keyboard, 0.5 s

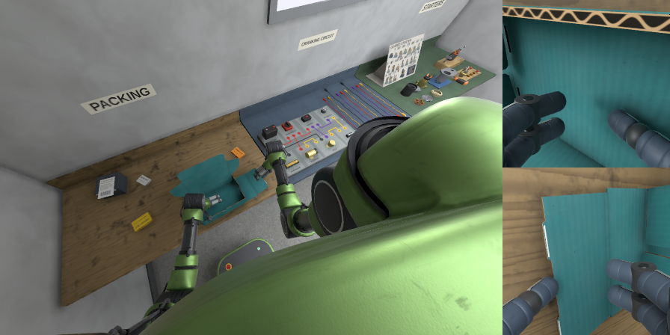R 50 866 433, -48 83 -30, -70 -56 -44, 38, tips 0 -31 147, 12 24 147, -12 24 147. L -196 887 289, 40 81 43, -75 56 -36, 33, tips 0 26 145, 12 -24 146, -12 -24 146. Base. Camera 920, 0 87 50, 100 0 0

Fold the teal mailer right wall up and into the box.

R> a18 r28 s10 x13 thumb 0 5 -2 L> z25 thumb 0 0 1
